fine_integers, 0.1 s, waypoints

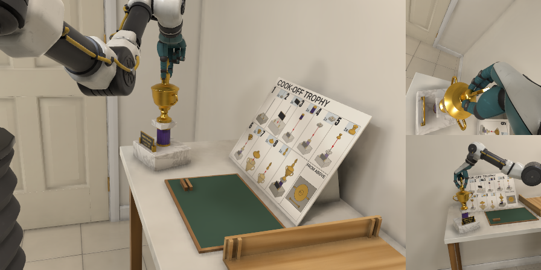R 676 -329 275, 0 0 -100, 100 1 0, 19, tips 19 30 125, 20 66 125, 4 63 126, -10 42 62, -21 40 55. Base. Camera -458 -440 498, 94 -1 -34, 1 -100 6
67608,-32946,27466,22027,22352,-30,1932,1932,3015,12500,2007,6638,12538,414,6256,12585,-996,4174,6219,-2118,4030,5547,0,0,0

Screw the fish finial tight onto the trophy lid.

67553,-32882,27554,22156,22224,22,348,2201,3964,12203,1722,6181,12387,217,5554,12382,-1002,4171,6193,-2122,4035,5500,-33,-37,8
